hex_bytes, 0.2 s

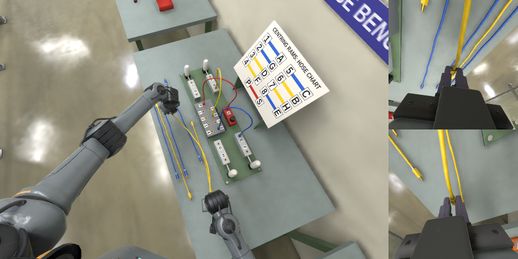R 80 862 -42, 1 99 -10, 100 0 10, 14. L -141 860 448, -18 97 18, -79 -3 -61, 14. Base. Camera 970, 0 93 36, 100 0 0

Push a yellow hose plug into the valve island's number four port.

8828A171D803946900FFF8418027407749596F2FFF800800800
